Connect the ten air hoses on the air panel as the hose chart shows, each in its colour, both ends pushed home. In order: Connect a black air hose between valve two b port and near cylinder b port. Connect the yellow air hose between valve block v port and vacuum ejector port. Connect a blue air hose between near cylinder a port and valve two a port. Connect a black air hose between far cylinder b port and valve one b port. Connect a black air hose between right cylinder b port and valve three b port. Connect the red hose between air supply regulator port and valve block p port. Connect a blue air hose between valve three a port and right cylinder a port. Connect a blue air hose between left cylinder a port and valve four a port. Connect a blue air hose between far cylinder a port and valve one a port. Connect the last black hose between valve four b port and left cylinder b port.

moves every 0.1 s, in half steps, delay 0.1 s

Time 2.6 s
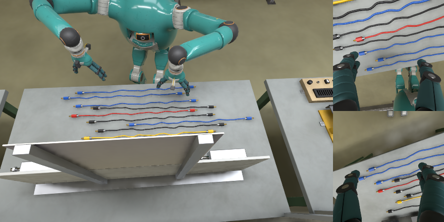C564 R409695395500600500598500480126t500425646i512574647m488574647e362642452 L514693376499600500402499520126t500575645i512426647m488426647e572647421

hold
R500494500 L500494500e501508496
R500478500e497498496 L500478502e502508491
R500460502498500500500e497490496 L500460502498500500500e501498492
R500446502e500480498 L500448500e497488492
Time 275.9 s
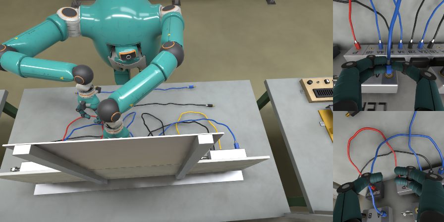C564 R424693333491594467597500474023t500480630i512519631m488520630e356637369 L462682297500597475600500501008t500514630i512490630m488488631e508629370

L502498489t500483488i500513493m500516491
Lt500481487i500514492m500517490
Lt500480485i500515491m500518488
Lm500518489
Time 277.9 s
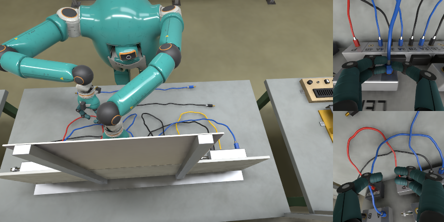C564 R424693333491594467597500474023t500480630i512519631m488520630e356637368 L462682294500597475600500501007t500514630i512490630m488488632e505631370

Lt500484490i500511494m500515492
Lt500483488i500512493m500516491
Lt500481487i500513493m500517490
Lt500481486i500514492m500518489
Lt500486490i500509494m500512492
Lt500498497i500498499m500501497
Lt500506500i500491501m500493499
Lt500507500i500490500m500492499
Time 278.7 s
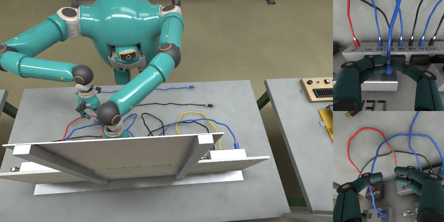C564 R424693333491594467597500474023t500480630i512519631m488520630e356637369 L462682294500597475600500501009t500514630i512488630m488487631e505631370

Lt500507501i500492501m500492500
Lt500503500i500497500m500497500
hold
L500498500
hold
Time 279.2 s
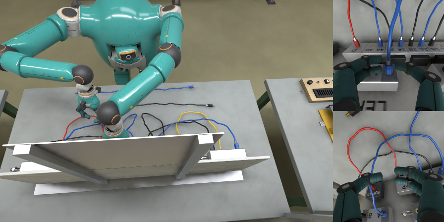C564 R424693333491594467597500474023t500480630i512519631m488520630e356637369 L462682295500597475600500501024t500521630i512480631m488480630e505631370

hold
hold
R496502503500504500500t500498500i500502500m500502500 L500492502t500502500i500498500m500498500
R492504503500508500500 L501480506
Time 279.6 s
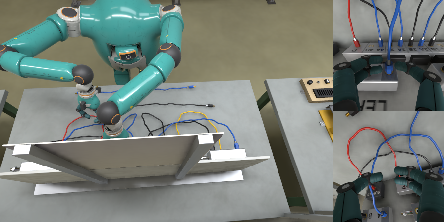C564 R424693333491594467596500474023t500480630i512519631m488520630e356637369 L462681295500597475600500501024t500521630i512480631m488480630e505630370

R487506506500514500500 L500460510t500501500
R482510512500522500500 L504448520500496500500e508462513
R475512517500530500500 L516452542500486500500
R469514520500534500500 L530464566500474500500
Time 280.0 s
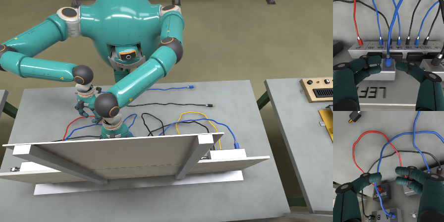C564 R420695335487594468592500461026t500478630i512521631m488522631e355637369 L463672298501597474600500503027t500523630i512478631m488478631e506626371

R465518521502536500500 L543480577500468498500
R465518521502538500500 L545490579500464498500
R465518521500538500500e487500508 L549500576500462498500e561464533
R465518521500538500500 L552506572500462498500
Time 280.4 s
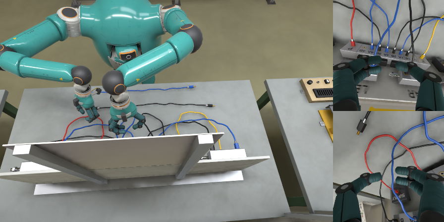C564 R413699340478594474578500437026t500478630i512521631m488522631e352639370 L472669315508596474596500528027t500522630i512478631m488478631e522616377

R465516521500538500500 L559514564500464498500
R463518521502538500500 L563522555502464498500
R463518521502538500500 L566530549502462498500
R463518521500536500500 L567536544500462498500e550494527
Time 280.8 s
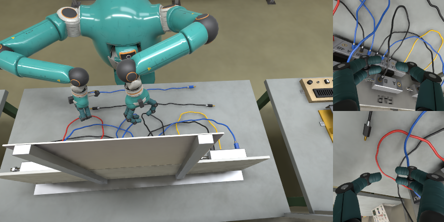C564 R405702345472594481556500417026t500478630i512521631m488522631e349639372 L485672329516596477585499553027t500522630i512478631m488478631e535611383

R465518521500536500500 L573542541500464498500
R465516521500538500500 L574542539500464498500
R465516521500538500500 L576546539500464498500
R467516518502536500500 L574544537500464498500
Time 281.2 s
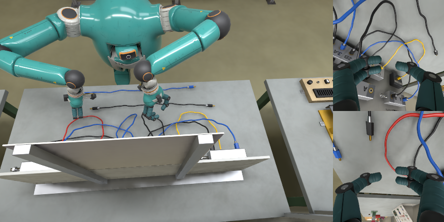C564 R397706350468594489531500405026t500478630i512521631m488522631e344641375 L501681338523595481567499574027t500522630i512478631m488478631e546611389

R472514515502530500500 L574544537500462498500
R478510512500524500500 L574544537500462498500e542512527
R485506509500518500500 L572544539500464498500
R491504506500510500500 L571542542500464498500
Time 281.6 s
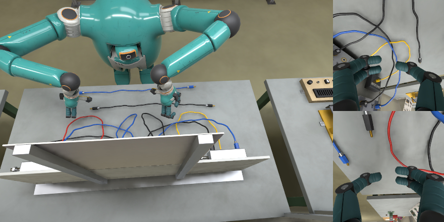C564 R391709353466594496510500401026t500478630i512521631m488522631e340642378 L517691346529595488543499590027t500522630i512478631m488478631e557615395

R496502503500504502500 L571544542499464496500
L569544542497464496500
R500500498500500500500 L567542544498464498500
L563540545500464498500e535514536
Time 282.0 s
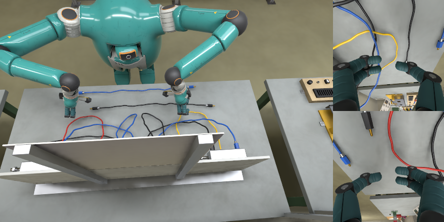C564 R390709354466594498507500400026t500478630i512521631m488522631e340643378 L532701356533594495517500599027t500522630i512478631m488478631e566619401

L552534539500470498500
L538528532500478498500
L526520522500484498500
L517512513500490500500
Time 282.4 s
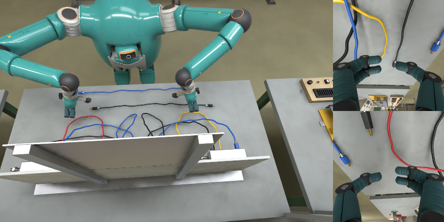C564 R390709354466594498507500400026t500478630i512521631m488522631e340642378 L543708364534594501497500600027t500522630i512478631m488478631e573623408

L509504506
hold
hold
L498500498
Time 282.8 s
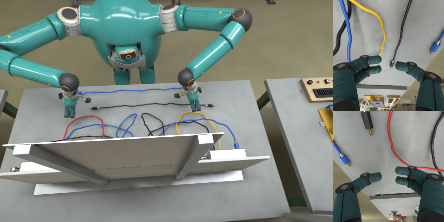C564 R390709354466594498507500400026t500478630i512521631m488522631e340642378 L545709366534594502493500600027t500522630i512478631m488478631e575624410

B499500500
B491500500
B478500500
B463499500
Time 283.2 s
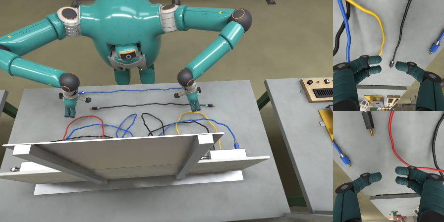C564 R390710355466594498507501400026t500478630i512521631m488522631e340642380 L544709367534594503494499600027t500522630i512478631m488478631e574624411

B451498500
B444498500
B444499500
B449499500
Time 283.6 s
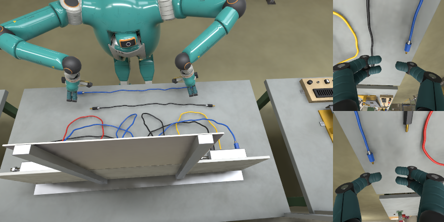C564 R388709378466594498507500400026t500478630i512521631m488522631e338642399 L542709389534594502494500600027t500522630i512478631m488478631e572624431

B459499500
L501502496 B473499500
B489500500
hold
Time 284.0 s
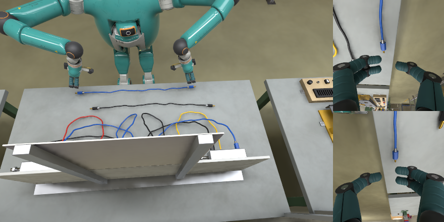C564 R386709394466594497507499400026t500478630i512521631m488522631e336642418 L540708406534594502494500600027t500522630i512478631m488478631e571624449

hold
hold
hold
hold
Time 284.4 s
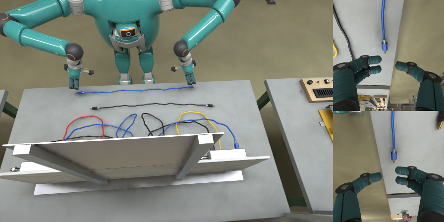C564 R386709393466594498507500400026t500478630i512521631m488522631e336642418 L541709404534594502494500600027t500522630i512478631m488478631e571624449

hold
hold
hold
hold
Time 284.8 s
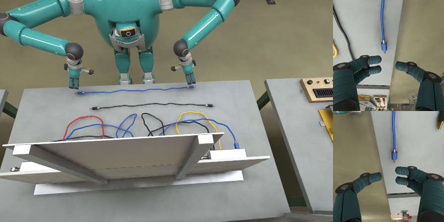C564 R386709393466594498507500400026t500478630i512521631m488522631e336642418 L541709405534594502494500600027t500522630i512478631m488478631e571624449

R501504496 L501508494
R502512489 L504516487500498500500
R503522483 L505520485
R505526481 L505518485500498500500
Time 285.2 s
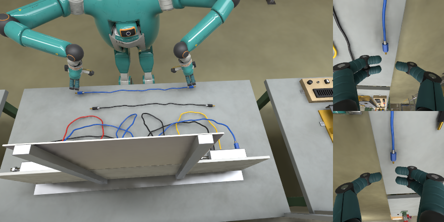C564 R387711392466594498507500400026t500478630i512521631m488522631e337643417 L541711403534594503493500600027t500522630i512478631m488478631e570624448

R505522483500498500500 L502510491
R504514487
L500500500
hold
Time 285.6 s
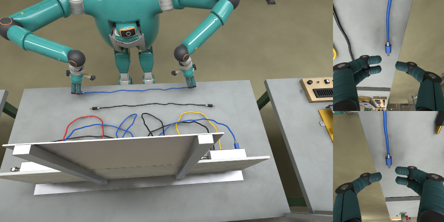C564 R388715388466594498508500400026t500478630i512521631m488522631e338646415 L542713401534594503492500600027t500522630i512478631m488478631e570625446

R500500500
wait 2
R500508500 L498508500500498500500
R502518500 L498518500500496500500
R504532499500498500500 L498534498500494500500
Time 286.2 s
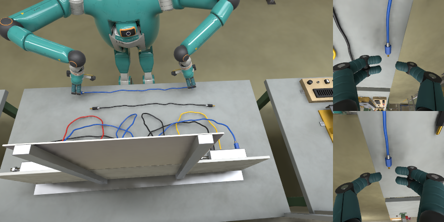C564 R388716388466594497508500400026t500478630i512521631m488522631e338646415 L542714402534594503491500600027t500522630i512478631m488478631e569625446

R504542499 L495546497500494500500
R502546500500498500500 L496550499500494500500
R502544500 L498546498
R502532500 L498534500
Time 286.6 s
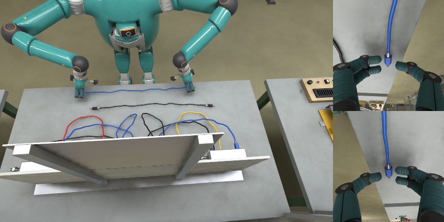C564 R388725388466594497509500400026t500478630i512521631m488522631e339651414 L541724401534594505487500599027t500522630i512478631m488478631e568629441

R500520500 L500522500e497504492
Le495498495
hold
hold
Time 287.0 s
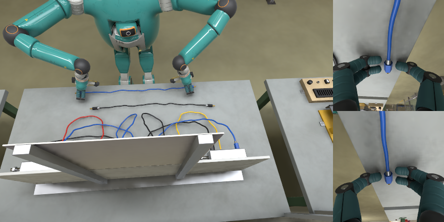C564 R388728388466594497509500400026t500478630i512521630m488522631e340653413 L541727401534594504487500599027t500522630i512479629m488478631e567631439

R500504500t500506500i500496501m500495500 Lt500494500i500504501m500505500
hold
Ri500496501m500495500 Lm500505500
Rt500503500i500496501m500495500 Lt500497500i500503502m500505500
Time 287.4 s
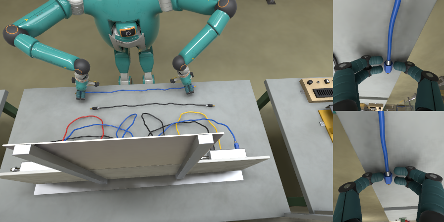C564 R388728388466594496509500400018t500483630i512518630m488518631e340653413 L541728401534594504487500599018t500518630i512482629m488482631e567631439

Rt500502500i500496501m500495500 L500502502t500498500i500503502m500505500
Rt500503500i500496501m500495500 Lt500497500i500503502m500505500
Rt500498500i500496501m500500499 Lt500499500i500504502m500501500
Ri500496501m500501499 Lt500502499i500504501
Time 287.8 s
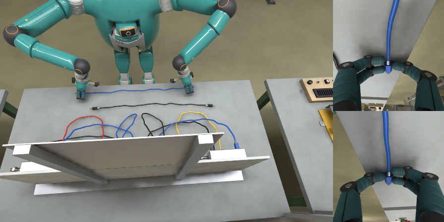C564 R388729388466594497509500400011t500485630i512513630m488514631e340653413 L541727401534594504487500599012t500515630i512486629m488486631e567631439

Rt500500499i500501501m500499499 Li500504501m500499499
Rt500508495i500497498m500493497 Lt500497498i500501500m500503498
Rt500515491i500492495m500487494 Lt500489494i500505497m500509495
Rt500518488i500487492m500484491 Lt500482490i500510494m500514493
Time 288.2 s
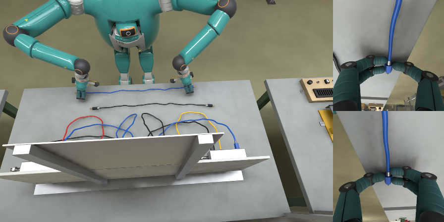C564 R388729388466594497509500400010t500485629i512511629m488513630e340653413 L541728401534594504487500599011t500516629i512489629m488487630e567631439

Ri500487493 Lt500482488i500512493m500516491
Rt500517489i500489494m500485492 Lt500482488i500512493
Rt500514492i500491496m500487494 Lt500482488i500513493m500517490
Rm500488495 Lm500518490
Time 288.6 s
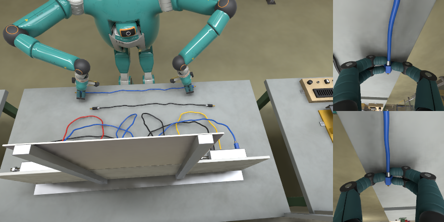C564 R388729388466594497509500400008t500486629i512510628m488513630e340653413 L541728401534594504487500599009t500514629i512490628m488486631e567631439

Rt500515490i500490495m500486493
R500496500t500518488i500487493m500483491 L500498500
R500488500500498500500t500519487 L498488500500502500500
R506470499500494500500t500518488m500484491 L496470499500506500500t500483488i500512494m500517491
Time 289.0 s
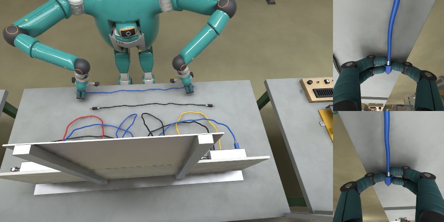C564 R388728388466594497510500400008t500486630i512510629m488513631e340653413 L541727401534594505487500599008t500514629i512490629m488486631e567631439

R512452500500490500500t500515490i500490495m500486493 L493450497500514500500t500486491i500509496m500514493
R516442497500484500500t500514491 L491440494500522500500
R521440494502476502500 L488440492500530500500
R525442491502472502500e515466493 L486440488500534500500
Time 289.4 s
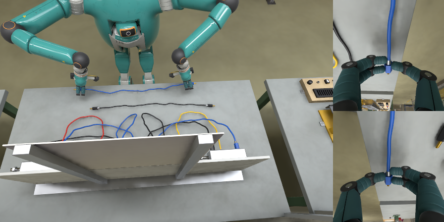C564 R391718388466594494520500402008t500486630i512510630m488513631e340649414 L539716400534594500500500600009t500514629i512490630m488486631e568627443

R529446491502470502500 L487442486500536500500
R529450491502470502500 L485446484502538500500
R533454490502470502500 L483452483502538500500
R536458487502470500500 L480456479500536500500e493478507
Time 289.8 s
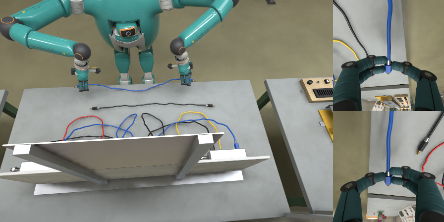C564 R397706385468594488541502409008t500486630i512510630m488512631e344642412 L536704397532594491528500596009t500514629i512490630m488486631e569623447

R542462486502470500500 L475460476500536500500
R550464483502468502500 L473462475500536500500
R557464479502464502500 L475466472500534500500
R563468478502462502500 L475472472500532500500
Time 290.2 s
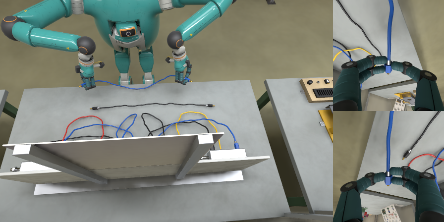C564 R407697382471594482562504421008t500486630i512510630m488512631e350639409 L530695391529594482553500585009t500514629i512490630m488486631e567619448

R565472478502462500500 L470472471500532500500
R567474475502464500500e550486483 L468474469500532500500
R569474475502464500500e552484484 L465474466500534502500
R569476475502462500500e552488486 L467476465500534502500
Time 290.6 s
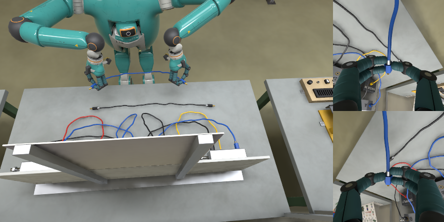C564 R422691376476594477581506442008t500486630i512510630m488512631e361636404 L523689385524594476572500569009t500514629i512490630m488486631e565617446

R569476475502462500500 L467476465500534500500
R567474475500462500500 L468476467500534500500
R567476475500464502500 L470478469500532500500
R567474475502464502500 L470476469500532502500
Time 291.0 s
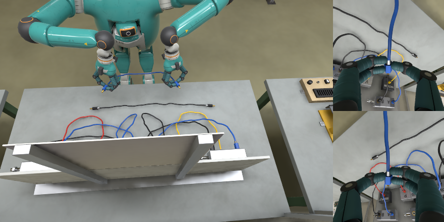C564 R437686371483595472594507467008t500486630i512510630m488512631e372634402 L516684377516594471587500549009t500514629i512490630m488486631e562616442

R567472477502462500500 L470476469500532502500
R563474478502464500500 L470476469500532500500
R557474479500466500500 L470474469498534500500e483494487
R549476481500470500500 L472474471498532500500e484492489
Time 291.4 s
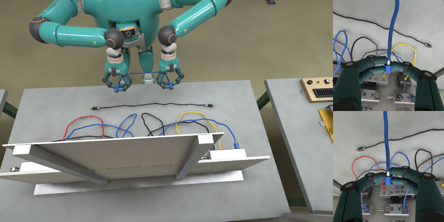C564 R451680366490595471599508494008t500486630i512510630m488512631e383633400 L509679370509595469597500526009t500514629i512490630m488486631e559615439

R540480484502474500500 L477476476500526500500
R530482488500480500500 L485482483500520500500
R519488492500488500500 L492490489500514500500
R510494498500494500500 L495494495
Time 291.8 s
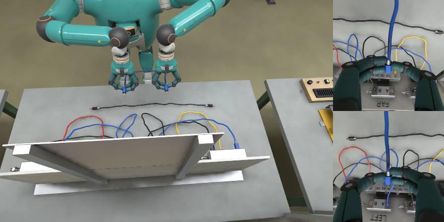C564 R460676362495595470599509512008t500486630i512510630m488512631e391631401 L505674365503594467600500508009t500514629i512490630m488486631e556614437

L498498498500502500500
R500500500
hold
hold
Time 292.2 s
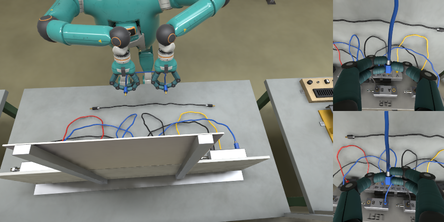C564 R460675362496595470599509513008t500486630i512510630m488512631e392631401 L505673365502594467600500505009t500514629i512490630m488486631e555614437

hold
B501501500
B503504500
B507509500
B511515500
B514521500
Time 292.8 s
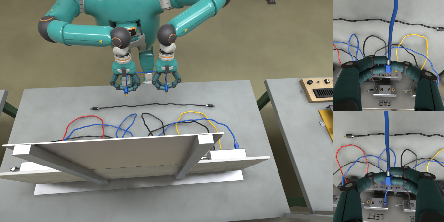C564 R462675361496595470599508513008t500486630i512510630m488512631e394631399 L506673364502594467600500506009t500514629i512490630m488486631e557614435

B517526500
B520529500
B522532500
B523534500
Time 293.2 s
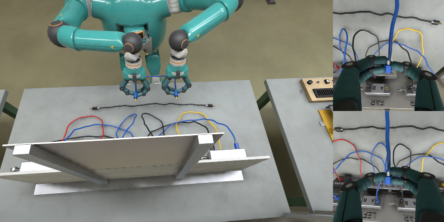C564 R473675355496595470599509513008t500486630i512510630m488512631e405631393 L518673357502594467600500506009t500514629i512490630m488486631e568614429

B524535500
B524536500
B524535500
B523534500
